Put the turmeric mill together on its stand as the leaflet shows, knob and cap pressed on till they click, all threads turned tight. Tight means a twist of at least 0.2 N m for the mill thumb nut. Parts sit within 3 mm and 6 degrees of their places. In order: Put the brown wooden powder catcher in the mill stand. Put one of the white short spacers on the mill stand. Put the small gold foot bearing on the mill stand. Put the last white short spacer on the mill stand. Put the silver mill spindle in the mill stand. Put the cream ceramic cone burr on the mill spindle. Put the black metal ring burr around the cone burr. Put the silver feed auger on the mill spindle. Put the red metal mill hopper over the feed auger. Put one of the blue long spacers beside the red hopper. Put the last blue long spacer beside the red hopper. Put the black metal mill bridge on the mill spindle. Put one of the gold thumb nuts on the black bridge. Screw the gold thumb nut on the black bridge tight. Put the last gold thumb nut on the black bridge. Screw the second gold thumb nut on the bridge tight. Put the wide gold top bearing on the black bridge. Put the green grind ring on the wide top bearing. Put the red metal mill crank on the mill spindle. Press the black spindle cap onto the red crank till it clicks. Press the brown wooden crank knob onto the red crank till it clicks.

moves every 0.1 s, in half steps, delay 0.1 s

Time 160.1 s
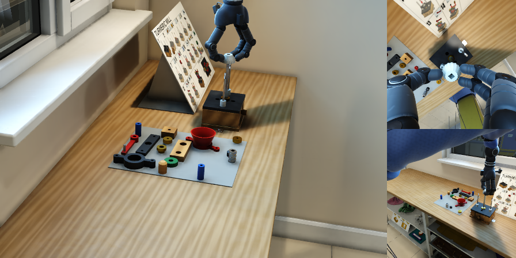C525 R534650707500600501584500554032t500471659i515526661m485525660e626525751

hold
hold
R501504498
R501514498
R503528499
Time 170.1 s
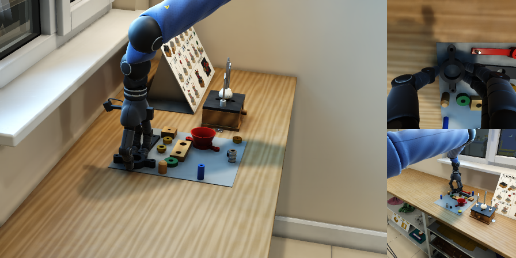C525 R470694623500600499527501596049t500464676i515535677m485536678e558560672

Ri500489498
hold
R501494498
R501484496
R503470499
R511450510500508500500
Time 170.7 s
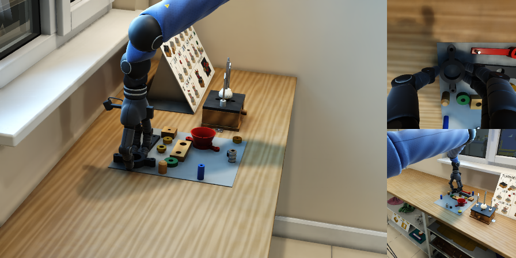C525 R470692623499600499527501596049t500464676i515535678m485536678e558558672

R522436527500516500500
R536432544500524500500
R546436558501532498500
R552440564501536498500
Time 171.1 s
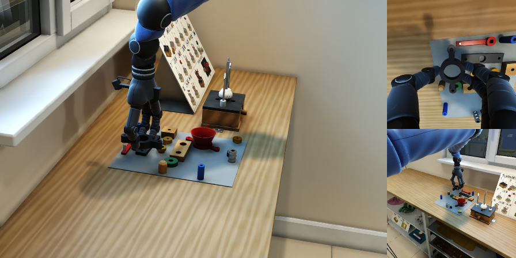C525 R477679632499600500543501590049t500464676i515535678m485536678e564549686

R552440564501536498500e540464575
R552442564501536498500
R551440562501536498500
R552444563501536498500
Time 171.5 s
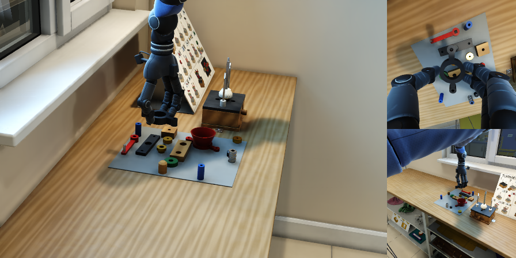C525 R488667646499600500566501576049t500464676i515535678m485536678e574541704

R550446564501534498500
R552450564501534498500
R551452562499536497500
R550454564501536498500
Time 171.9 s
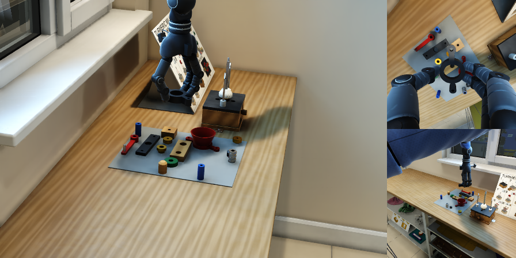C525 R498656661498600500583501556049t500464676i515535678m485535678e586537719

R550458564501536498500
R552460563501536498500e554466546
R551462562501536498500e556454539
R551464562501536498500e557470543
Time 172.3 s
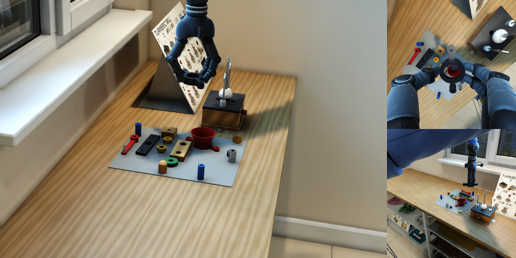C525 R509648675498600500595501531049t500464676i515535678m485535678e598530731

R552470564501536498500e557490549
R552472564501534498500e557496549
R550476564500534500500e556502547
R549476561500536500500e560492542
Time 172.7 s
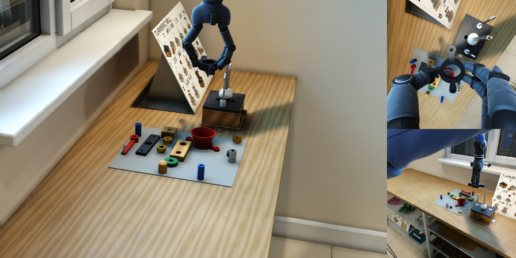C525 R520643689498600500600502505049t500464676i515535678m485535678e612528742

R551474562501536498500e559474531
R549476559501534498500e556478528
R545484554501532498500e550498532
R536508544501526498500e536516529
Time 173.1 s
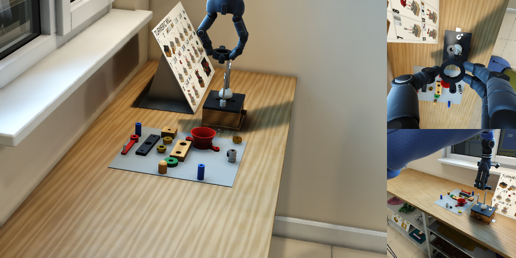C525 R530639703499600500598501479049t500464676i515535678m485535678e625524749

R526528530501518498500e520522522
R514534513
R506524502502502501500
R503510497
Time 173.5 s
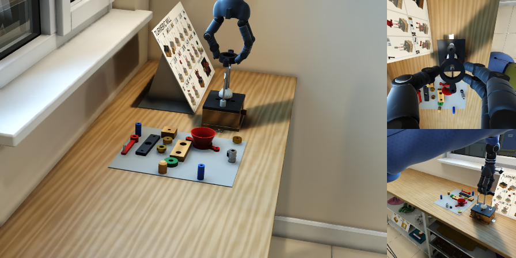C525 R534646707499600500596501471049t500464676i515535678m485535678e628528753

R503500497
hold
hold
hold
hold
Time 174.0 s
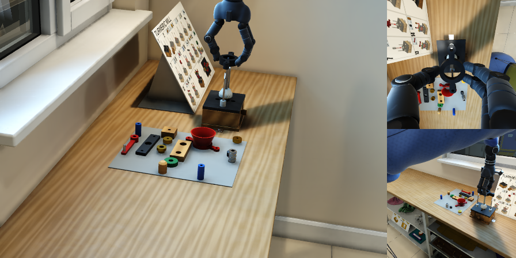C525 R534647707499600501596501471049t500464676i515535678m485535678e628528753

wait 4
R501504498
R501512498501500498500
R501514498
R501510496
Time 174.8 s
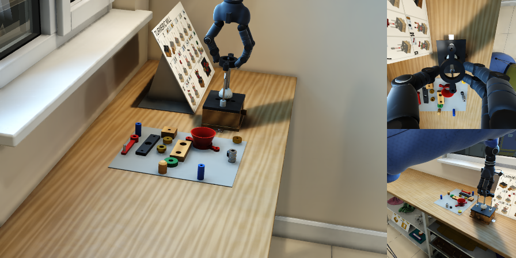C525 R534649707500600501596500472049t500464676i515535678m485535678e626530753

R503508497
R503506499
R501502498
hold
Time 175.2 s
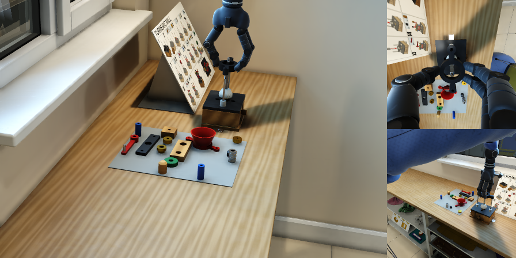C525 R534652708500600501596500471049t500464676i515535678m485535678e626531753

hold
hold
R503504497
R503512497
R501516498
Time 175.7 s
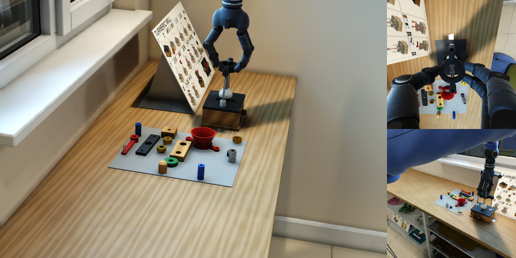C525 R534653707500600501596500471049t500464676i515535678m485536678e626532753

R501514498
hold
R501498496
hold
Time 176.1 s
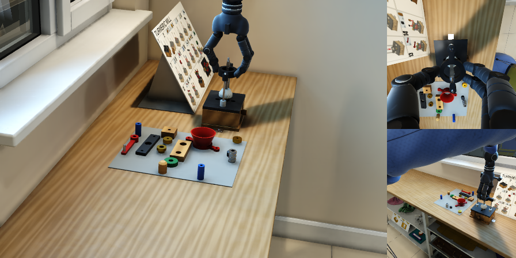C525 R534656707500600501596500471049t500464676i515535678m485535678e625533753

hold
hold
R501506498
R501518498e492512499
R501536498e487520500
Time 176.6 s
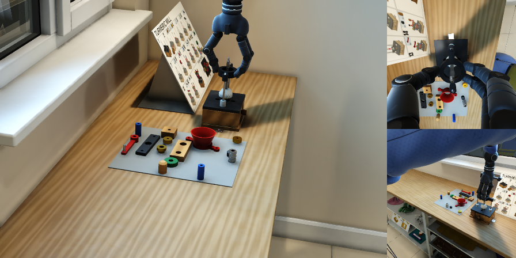C525 R534658707500600501596500471049t500464676i515535678m485535678e624534753

R503548499e487530502
R503550499e487532502
R501540498
R501528498
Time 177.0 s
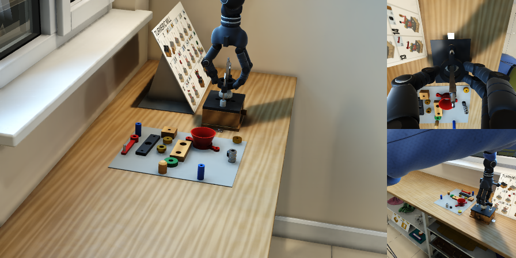C525 R534668708500600501596500471048t500464676i515535678m485536678e622539753

R503518499
hold
hold
R501496498
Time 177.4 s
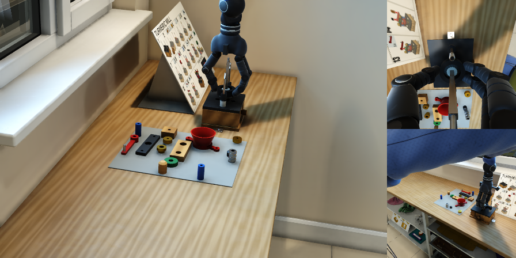C525 R534672708500600501596500471049t500464676i515535678m485536678e621541753

hold
Rt500511497i500491498m500491498
R501496498t500504499i500497499m500497499
Rt500499500i500501500m500501500
Rt500498500i500502500m500502500
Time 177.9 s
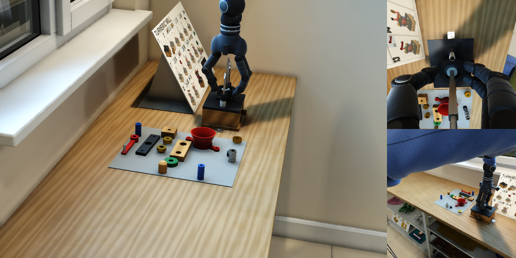C525 R534672708500600501596500471051t500463676i515536678m485537678e621541753

Rt500497500i500503500m500503500
Rt500496500i500504500m500504500
Rt500494500i500506500m500505500
R501498496
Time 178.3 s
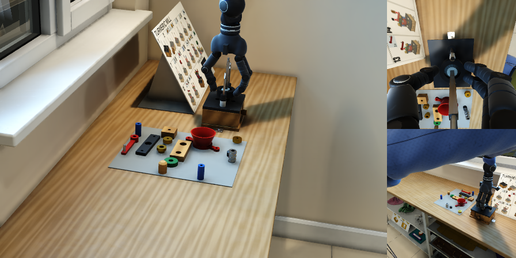C525 R534672708500600501596500471059t500459676i515540678m485541678e621541753

Rm500502500
hold
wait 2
R501484498
R501466496
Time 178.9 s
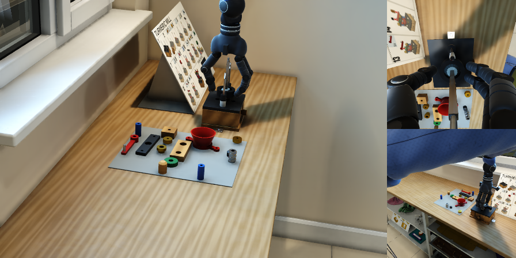C525 R534672707500600501596500471064t500456676i515543678m485542678e621541753

R503440492
R501420484t500504500i500496500m500496500e511460493
R502410465500504500500t500512500i500488500m500488500e503454486
R503412444501508498500e494458481
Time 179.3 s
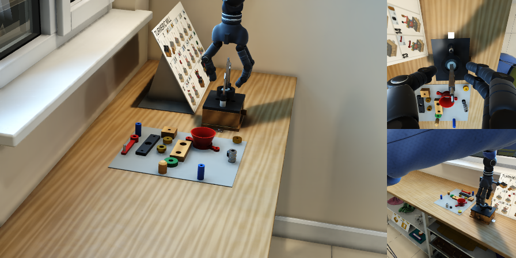C525 R534659705499600501596501471061t500458676i515541678m485541678e624533752

R503426423501510498500t500512500i500488500m500488500e479466474
R503446406501514498500t500503500i500498500m500498500e468476470
R504466398498516499500t500504499i500497499m500497499e461484467
R505482394498514499500t500502500i500497500m500497500
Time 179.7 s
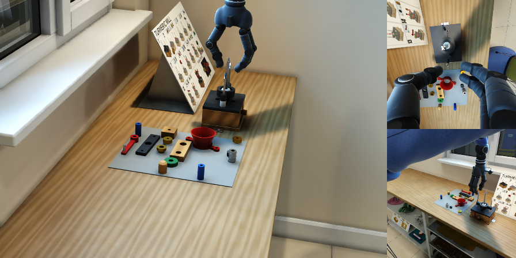C525 R535645688500600501593501462038t500469676i515530678m485530678e618526746

R504504396498514499500t500504500i500496500
R504524398500514500500t500503501m500497501
R504546402500512500500t500500501i500500501m500500501e439528462
R506558409498512499500t500505498i500496499m500495499e441534463
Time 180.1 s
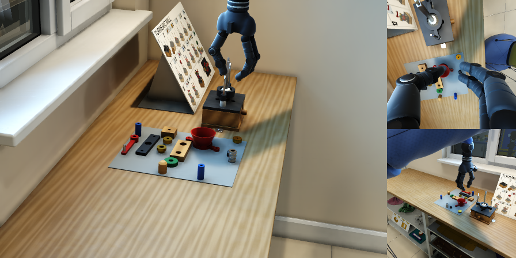C525 R535648666500600501588501453031t500473676i515527678m485527678e606528737

R505566417498512499500t500502500i500497500m500497500
R506572422497510501500t500505499i500497499m500496499
R507576426499510502500t500508498i500495498m500494498
R506574428499510502500t500499501i500500501m500500501
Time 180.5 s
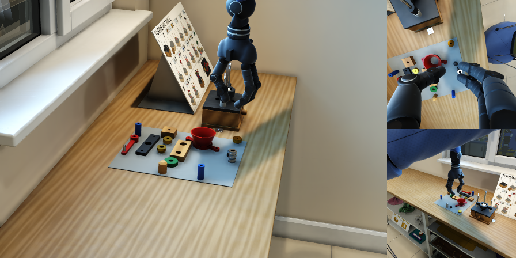C525 R536663649500600500584500446025t500476676i515524677m485523678e593538729

R504572434500508500500i500501501m500502501e450552461
R504568444498506499500e459550467
R503552467499504502500
R502534488499502502500t500499500
